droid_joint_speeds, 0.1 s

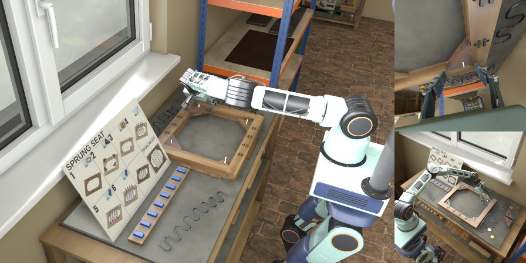R joints -17 83 -62 66 31 45 70, 642 -311 76, 1 -65 -76, 100 0 1, 83. Torso joints 409. Base. Camera 138 1141 1070, 27 -75 -60, -93 -38 5

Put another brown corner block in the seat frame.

[-0.03, -0.07, -0.01, 0.06, -0.02, 0.01, -0.03, 0.40, 0.001, 0.000, 0.000, 0.00]
